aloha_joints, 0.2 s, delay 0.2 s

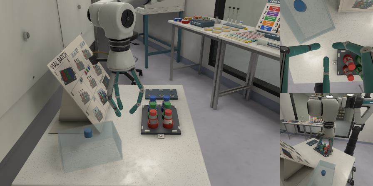R joints 86 53 -98 85 -91 79 -5, 551 -281 130, -1 0 -100, -79 -61 1, 34, tips 0 -24 199, 21 11 199, -21 12 200. Torso joints 489. Base. Camera 709 395 536, -27 -85 -45, -95 31 -1
[1.499, 0.929, -1.710, 1.488, -1.595, 1.379, -0.089, 0.20, 0.000, -0.024, 0.199, 0.021, 0.011, 0.199, -0.021, 0.012, 0.200, 0.489, 0.000, 0.000, 0.000]

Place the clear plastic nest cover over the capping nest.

[1.483, 0.628, -1.691, 0.972, -1.537, 1.385, -0.308, 0.20, 0.000, -0.024, 0.200, 0.020, 0.011, 0.200, -0.021, 0.011, 0.200, 0.488, 0.000, 0.000, 0.000]
